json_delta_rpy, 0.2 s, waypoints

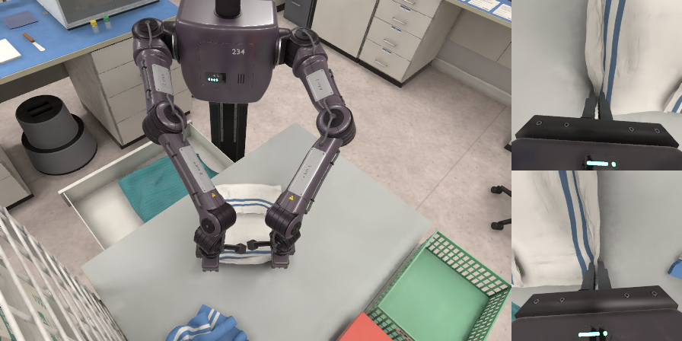R 574 -25 803, -10 0 -99, 99 0 -10, 5. L 562 178 803, -10 0 -99, -99 0 10, 5. Base. Camera 985 37 1816, -61 6 -79, 1 100 7

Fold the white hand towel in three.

{"right": {"position": {"x": -8.6, "y": -2.5, "z": 25.0}, "rotation": {"roll": -0.1, "pitch": -2.2, "yaw": 0.0}, "grip": 0.00}, "left": {"position": {"x": -8.3, "y": -0.5, "z": 23.9}, "rotation": {"roll": -0.1, "pitch": -2.2, "yaw": 0.0}, "grip": 0.06}, "base": {"forward": -0.1, "left": 0.1, "turn_left": 0.0}}
